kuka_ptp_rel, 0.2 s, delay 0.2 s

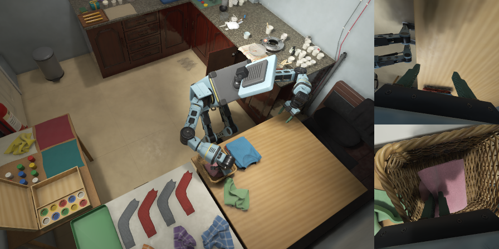R joints 128 49 -94 82 99 -99 -59, 556 -339 812, -21 0 -98, -98 -4 21, 10. L joints 135 73 -85 121 113 -86 -40, 430 283 908, 0 -34 -94, 100 0 0, 79. Torso joints 278. Base. Camera 1044 -883 2361, -49 27 -83, 45 89 3

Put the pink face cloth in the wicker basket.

R: PTP_REL {A1 -0.29, A2 -1.09, A3 0.08, A4 -1.93, A5 -0.29, A6 0.03, A7 -1.10}
R: GRIP(33.2)
